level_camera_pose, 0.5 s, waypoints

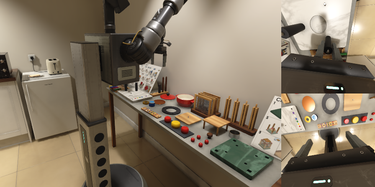R 123 205 1211, 0 100 0, 61 0 -80, 110. L -151 498 1667, 0 100 0, -97 0 -24, 24. Base. Camera 587, 0 33 94, 100 0 0
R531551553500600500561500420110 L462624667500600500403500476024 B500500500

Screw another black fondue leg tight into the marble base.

L462624667500600501438501421039
